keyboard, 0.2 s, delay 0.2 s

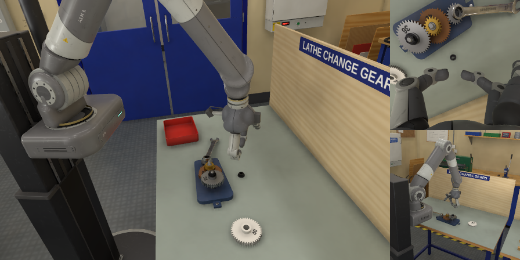R 104 506 703, 5 99 9, 40 -10 91, 24, tips 0 -25 158, 30 124 157, 0 23 160, -30 125 157. Base. Camera 619, -4 51 86, 100 9 0

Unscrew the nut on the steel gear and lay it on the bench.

> a8 s4 e22
